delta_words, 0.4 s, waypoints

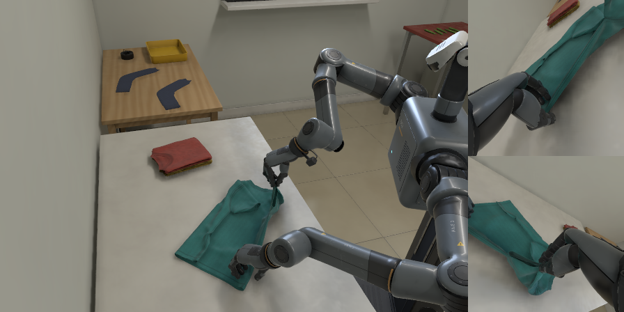R 144 748 908, 0 100 1, -98 0 21, 0, tips 16 38 125, 24 50 125, 6 50 125, -13 48 121. L 63 872 654, -3 100 2, 83 4 -55, 28, tips 17 -25 123, 25 -69 124, 6 -69 125, -15 -69 121. Base. Camera 1671, 1 58 81, 100 -2 0

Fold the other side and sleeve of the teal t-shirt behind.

R right 0t502516495i499490497m500494498r499500500 L left 1 down 1 away 1 close 8t500495500i500503500m500505500r500506500 B500500500
